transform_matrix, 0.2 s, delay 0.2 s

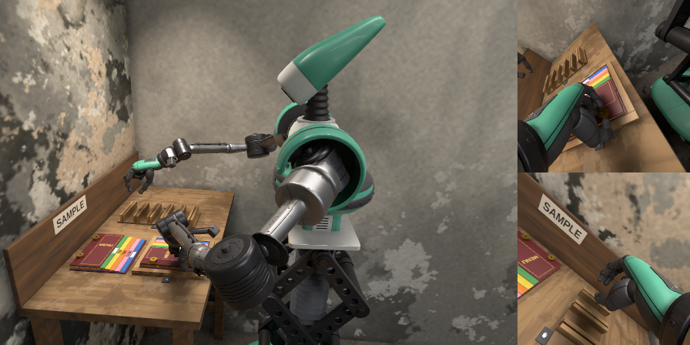R 606 -181 998, 33 6 -94, 93 17 34, 21, tips 15 29 125, 24 65 125, 6 65 125, -10 40 66, -21 39 60. L 358 88 887, 1 1 -100, -8 100 1, 11, tips 18 -28 107, 18 -66 108, 7 -43 73, -10 -40 64, -22 -40 57. Base. Camera 144 908 1500, 2 -94 -35, -100 -4 6
right matrix: -0.183 0.925 0.332 0.606 0.983 0.172 0.062 -0.181 0.000 0.337 -0.941 0.998; gripper: 0.021; thumb: 0.015 0.029 0.125; index: 0.024 0.065 0.125; middle: 0.006 0.065 0.125; ring: -0.010 0.040 0.066; little: -0.021 0.039 0.060
left matrix: -0.997 -0.082 0.005 0.358 -0.082 0.997 0.008 0.088 -0.006 0.007 -1.000 0.887; gripper: 0.011; thumb: 0.018 -0.028 0.107; index: 0.018 -0.066 0.108; middle: 0.007 -0.043 0.073; ring: -0.010 -0.040 0.064; little: -0.022 -0.040 0.057
base: 0.000 0.000 0.000

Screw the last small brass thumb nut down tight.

right matrix: -0.183 0.925 0.333 0.606 0.983 0.172 0.062 -0.181 0.000 0.338 -0.941 0.998; gripper: 0.022
left matrix: -0.723 -0.691 -0.002 0.357 -0.691 0.723 0.006 0.089 -0.003 0.006 -1.000 0.887; gripper: 0.012; thumb: 0.018 -0.027 0.107; index: 0.018 -0.065 0.108; middle: 0.007 -0.044 0.074; ring: -0.010 -0.040 0.066; little: -0.021 -0.040 0.059
